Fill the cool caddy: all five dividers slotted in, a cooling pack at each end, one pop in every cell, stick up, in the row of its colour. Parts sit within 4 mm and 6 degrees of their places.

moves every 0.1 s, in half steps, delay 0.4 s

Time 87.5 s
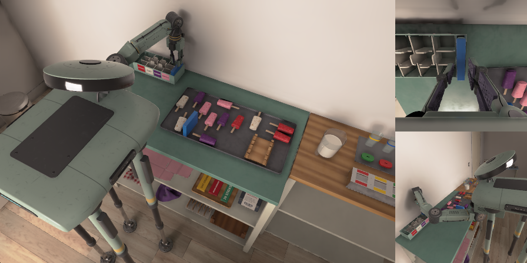C552 R474748564500600499589500455031e408712507

hold
hold
B499499505
B496498518
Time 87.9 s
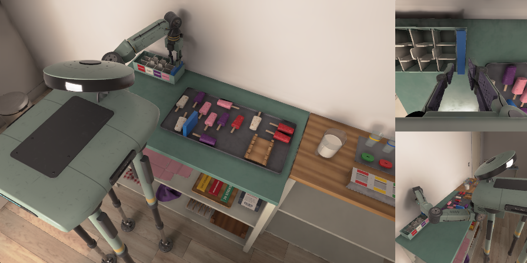C552 R472747561500600499589500455031e405710505

B493497536
R498498500 B490496550
B488496557
B488496557
B490496551
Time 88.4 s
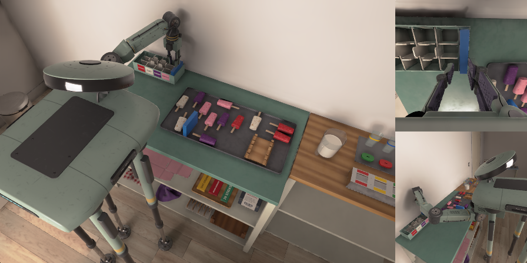C552 R468747561499600499590500457031e403710505

B494497535
B497498517
hold
hold
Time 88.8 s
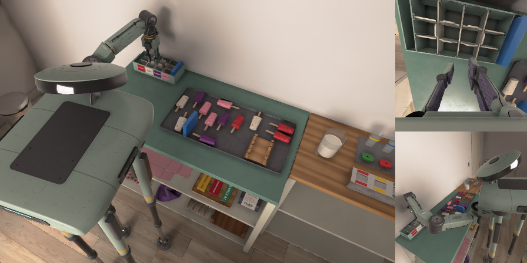C552 R433747564500600499597500474031e377710495

hold
hold
R506500492500494500509
R512498482500486500500
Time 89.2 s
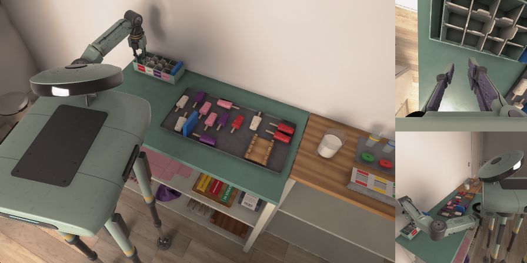C552 R424747563500600499598499478031e373710493

R522498466498474500500
R533496452496462500500
R545496439496448500500e490482486
R551496429496440500500e490476484
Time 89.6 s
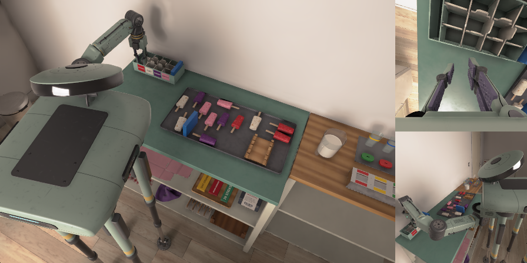C552 R425747563500600499598500480032e373710493

R553494421494436500500e490478484
R555494421494436498500e492476484
R555494423494436498500e494472482
R555494425496436496500e496470482
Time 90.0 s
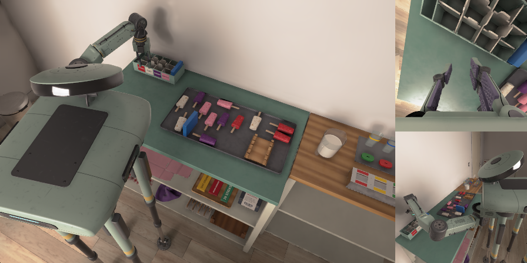C552 R432746553501600497600500507040e371708491

R555496423496436496500e496486490
R553496423496436496500e498502500
R555494423496436496500e502514508
R557494423496436494500e506504506
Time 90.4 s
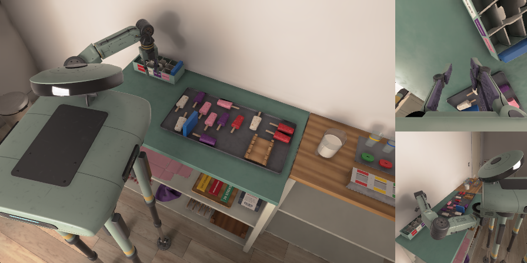C552 R443745537503600495586500551040e370702488

R555496425496438494500e508504508
R555494423496434496500e514506514
R555494425498434496500e522504516
R555496425498436496500e530506522
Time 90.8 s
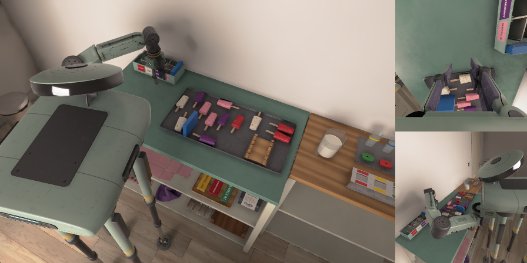C552 R455744520508600496553499585040e369701487

R555496423498436494500e538510528
R555496425500436494500e546502529
R553496427500438496500e558500533
R553494427500438496500e568490529
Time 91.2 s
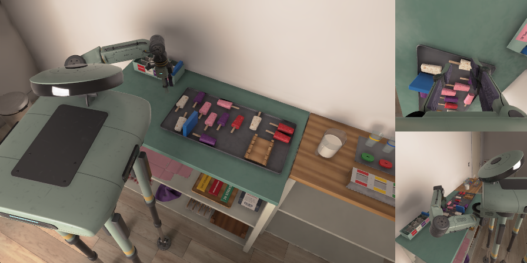C552 R468743502512599501503499600040e374701490

R551494427500438494500e578490527
R549496431502440496500e586490525
R549500431502440496500e592478517
R545506439502446496500e588480511
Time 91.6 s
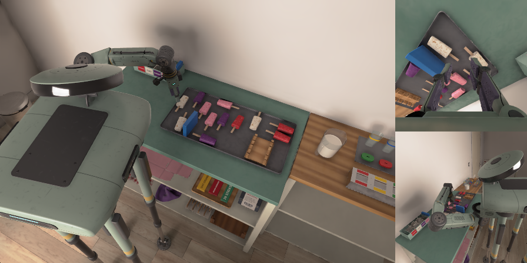C552 R479742488514599507463499593040e382701495

R531518454500462498500e570502513
R518530472500476498500e552522517
R510528488500488498500e526522514
R502520496
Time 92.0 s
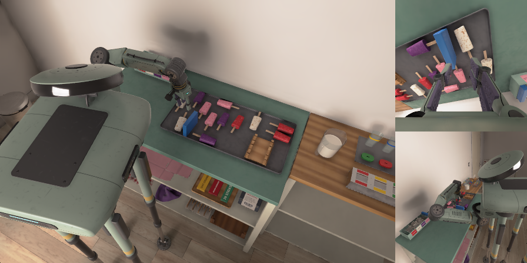C552 R491742471512598515423499564040e405696500

R500510500
hold
hold
R500500500
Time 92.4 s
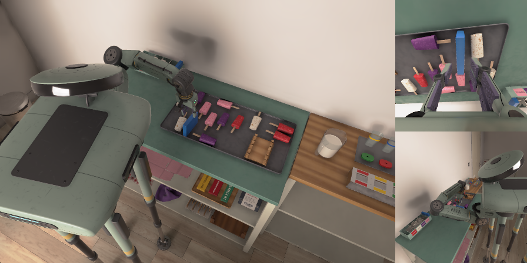C552 R494746465510598518414500551040e413699503

R500502500498500500492
R500512500
R500524500
R500536500
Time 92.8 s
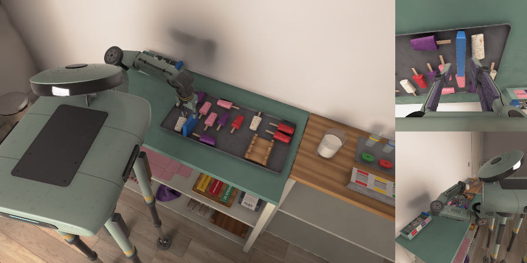C552 R494748465510598517414500551040e413700503

R500540500
R500532500
R500518498
R500508500
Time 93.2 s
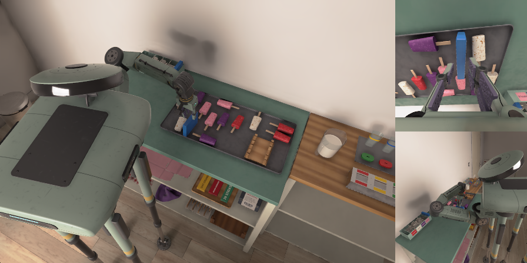C552 R494751465510598517414500551032e413701504

hold
hold
R498500500500502500481
hold
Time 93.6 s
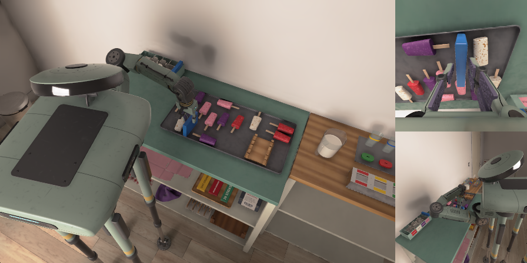C552 R494757465510598517414500551032e413704505

R500500500500500500500
hold
hold
hold
hold
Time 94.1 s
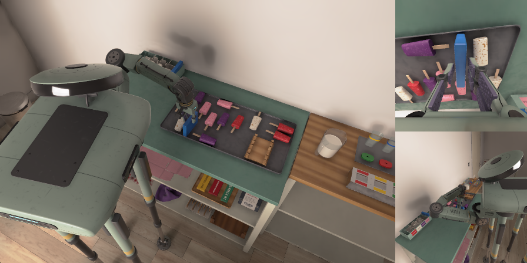C552 R494757465510598517415500552024e413704505

hold
R500486500
R498468502
R490448516
R478438536
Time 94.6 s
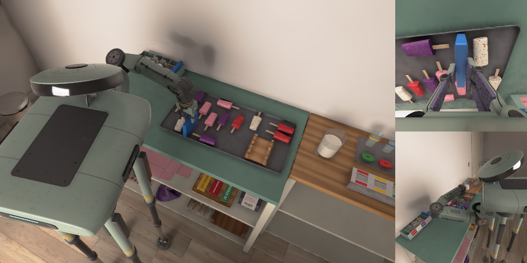C552 R494757465510598517414500552021e413704505

R461450568500498500500e432508493
R445470591e414524491
R437482605e406534489
R435486607502498500500e402512473
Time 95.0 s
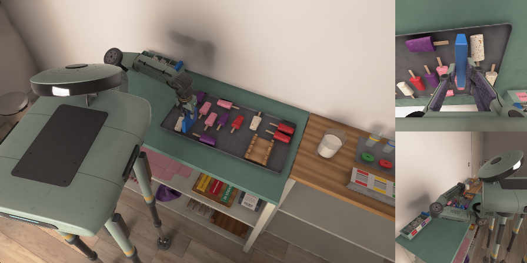C552 R492748469510598516414500552020e408703504

R435486607502496502500e410502467
R435484607e424504467
R437486605e434494463
R437486605502498500500e444496467
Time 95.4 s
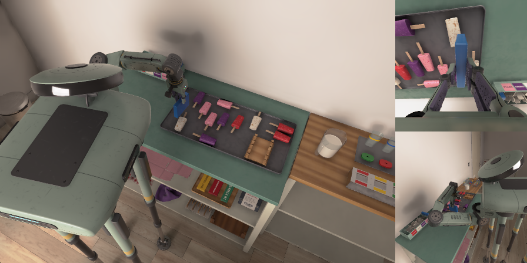C552 R481743487511598516414501551020e394707502

R435484607e458508477
R437486607500498500500e472516488
R437486607e480514492
R437486607502496500500e488510496
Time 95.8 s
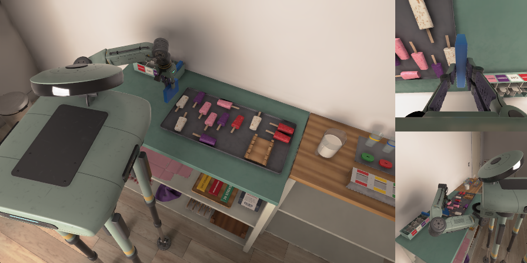C552 R465739513510598517413500549020e374708493

R439486605e492484488
R439486605e498474488
R437484605502498500500e508486500
R439486605e516498510
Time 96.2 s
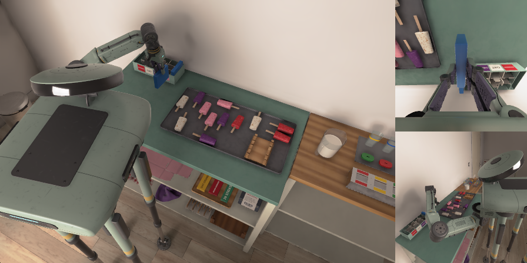C552 R451737536510598516412501548020e369711491

R439486607502498500500e526498516
R439486609504498502500e538494522
R437484609504496502500e548492527
R441488605e560492529
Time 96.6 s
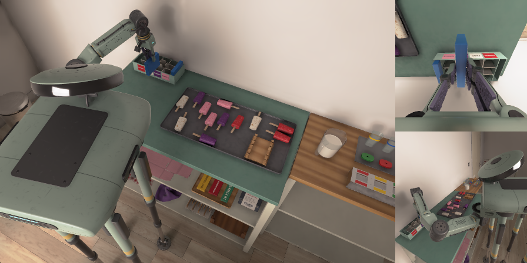C552 R439734555510598516412501547020e369708490

R445498597e566496531
R457516579e560504529
R473534552e530514518
R492544524e500522508
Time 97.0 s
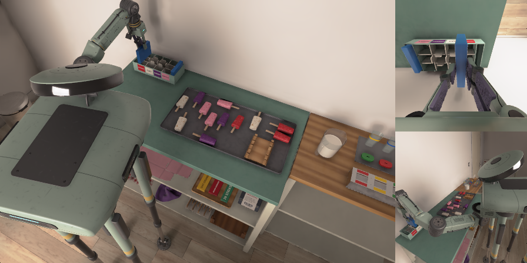C552 R423731581509598517411501545020e381707497

R500538506e486520502
R502524500500498500500
R502510500
hold
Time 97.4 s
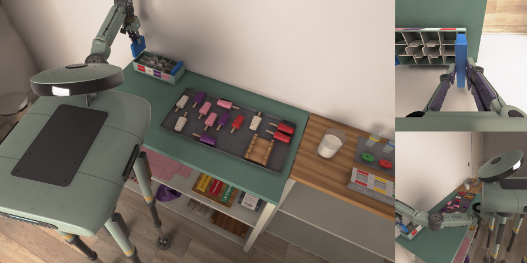C552 R416736593509598517411500545020e388708501

hold
hold
R502498500
R504500500
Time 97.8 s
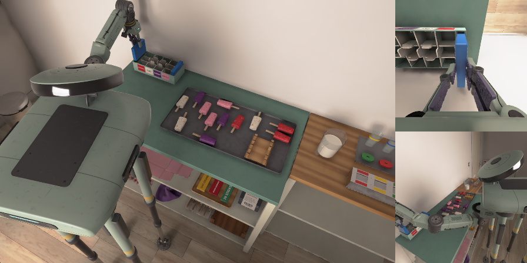C552 R416741593509598518410500544020e386711501

R504502500502500500500
R502504500
R500506500
R500508500
R500508500
hold
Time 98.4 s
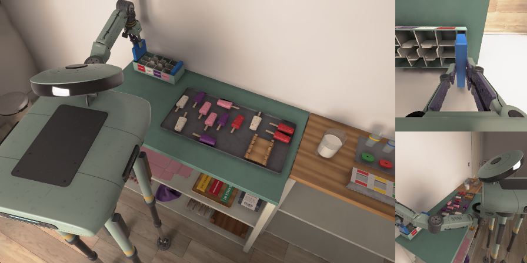C552 R417741593508598518410499544020e386711501

hold
hold
R500510500
R500522500
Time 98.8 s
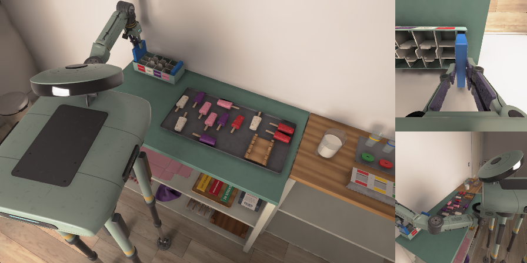C552 R417743593509598518410499544020e385713501

R500538500
R500544500
R500546500
R500540500e486516498
R500528498
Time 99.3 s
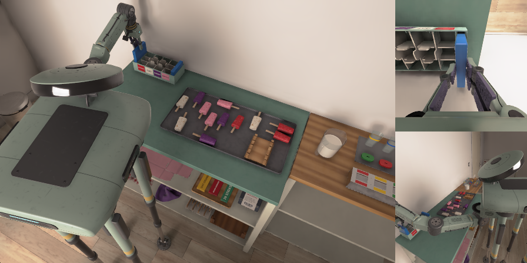C552 R417747593508598518410499544020e383715501

R500514498
R498506500
hold
hold
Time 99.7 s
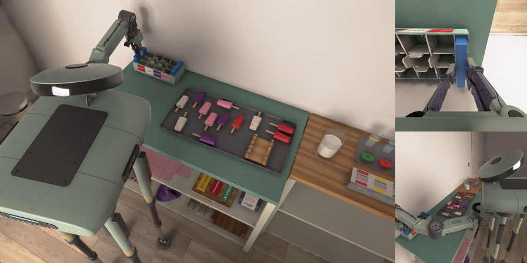C552 R417756593508598518410499544020e381719500

hold
R500500498500500500510
hold
R500498500
hold
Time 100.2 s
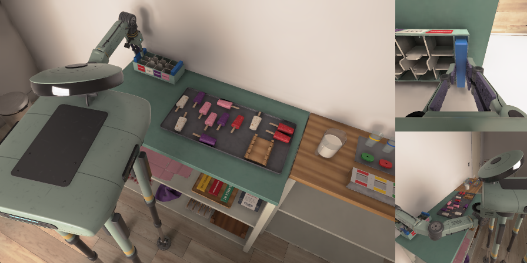C552 R417757593509598518410500544020e380720500

hold
hold
hold
hold
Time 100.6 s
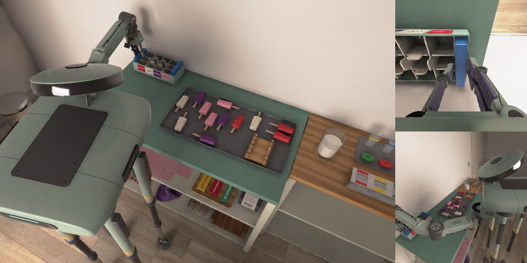C552 R417757593509598518410500544031e380720500

R500486500
R500466500500500500497
R504434496
R512412488
R536418462e504454488
R561442435e480464478
R577476415
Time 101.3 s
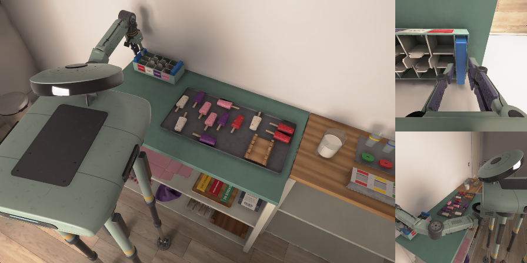C552 R417752593509598518410500544029e382717500

R583500409500498498500
R585516407e472508488
R589518403e484502492
R589520403e494498496
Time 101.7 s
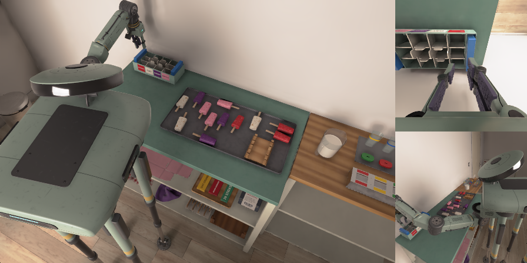C552 R426737583508598519410499544028e379709497

R591520403498498500500e504500502
R587518407e514496506
R589518403e520494508
R587518405500500498500e524492510
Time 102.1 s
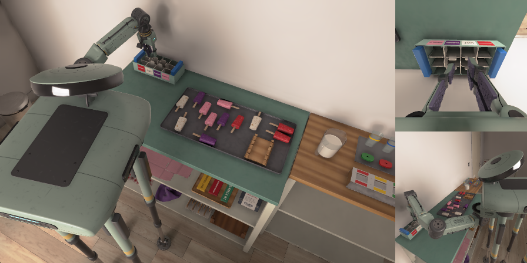C552 R445740563509598520410499543028e375710495

R587518405e536494516
R589518405498498498500e546490519
R589518405e556484519
R585518409e562482517
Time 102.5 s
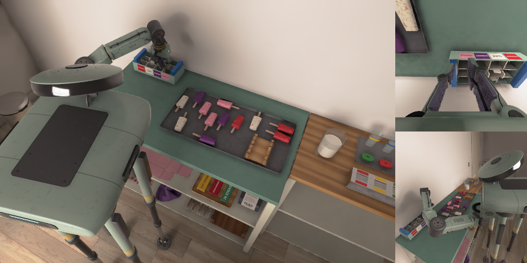C552 R461743545508598520409499542028e378709496

R585520407500500498500e568484517
R581528413500498498500e572490517
R571538423e568496515
R545548453
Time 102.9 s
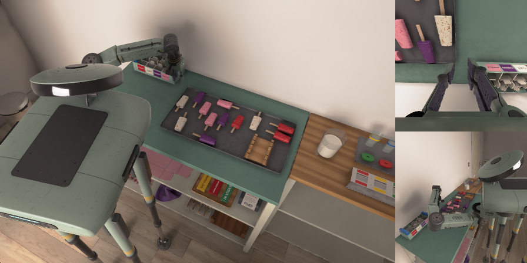C552 R480747525508598520409499541028e388706499

R518552480
R504544494
R500526500
R500510502
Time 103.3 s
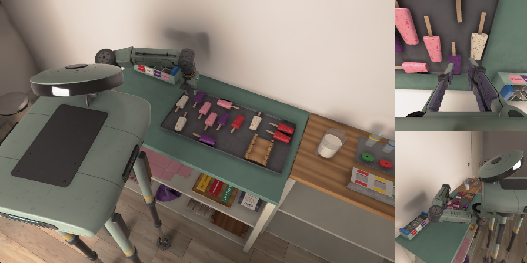C552 R498753507509597521408500540028e403703503

hold
hold
hold
R500514500500500500490
